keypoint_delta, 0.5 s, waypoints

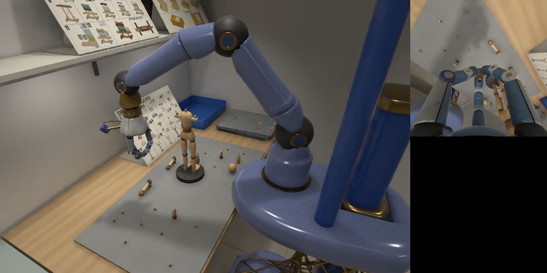R -242 469 700, -2 100 0, 17 1 99, 9, tips 0 -11 146, 12 7 146, -11 7 146. Base. Camera 1514, -1 50 87, 100 3 0

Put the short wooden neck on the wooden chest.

R601374614507500509495499491t500509495i485493492m513494493 B500500500
